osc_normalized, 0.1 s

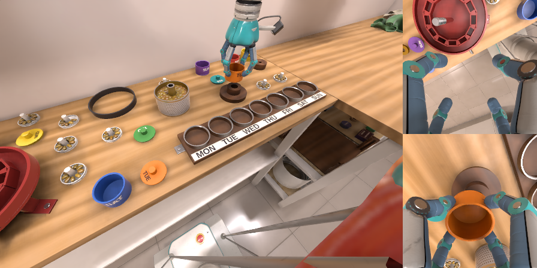R 468 -345 89, 1 1 -100, -29 96 1, 52, tips 0 -32 123, 33 0 123, 0 33 123, -33 0 123. L 314 277 266, 0 -1 -100, 25 -97 0, 76, tips 0 45 123, 45 0 123, 0 -45 123, -45 0 123. Base. Head -30 52. Camera 141 -37 313, 54 -31 -79, -50 -87 0

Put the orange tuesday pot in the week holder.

[-0.102, 0.087, -0.008, 0.000, 0.000, 0.000, 0.40, 0.000, 0.000, 0.000, 0.000, 0.000, 0.000, 0.000, 0.000, 0.000, 0.000, 0.000, 0.000, 0.000, 0.000, 0.000, 0.000, 0.000, 0.000, -0.21, 0.000, 0.000, 0.000, 0.000, 0.000, 0.000, 0.000, 0.000, 0.000, 0.000, 0.000, 0.000, 0.000, 0.000, 0.000, 0.000, 0.000]
